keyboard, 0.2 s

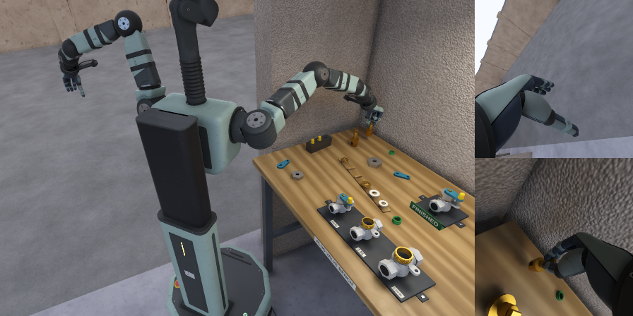R 553 719 1220, 1 100 0, 89 -1 45, 3, tips 13 30 104, 19 42 104, 6 50 106, -8 35 47. L -711 490 1235, -2 100 1, 70 3 -71, 81, tips 13 10 103, 18 -89 104, 3 -89 105, -11 -90 102. Base. Camera 810, -4 58 81, 100 7 0

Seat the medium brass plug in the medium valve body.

R> a1 r21 s1 x3 ring 0 1 -1
